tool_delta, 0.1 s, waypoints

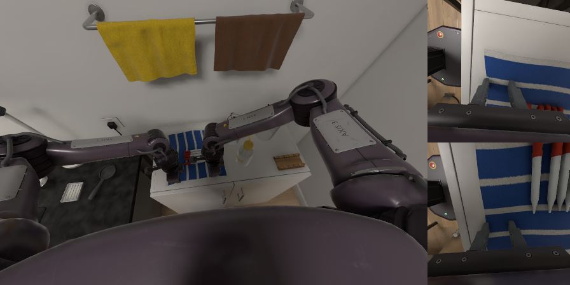R -1 678 266, 0 100 0, -16 0 99, 36. L -175 678 235, 0 100 0, -20 0 98, 35. Base. Camera 1042, 0 84 54, 100 0 0

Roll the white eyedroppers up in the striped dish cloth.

R499499504500500500501 L501500504500500500500 B500500500
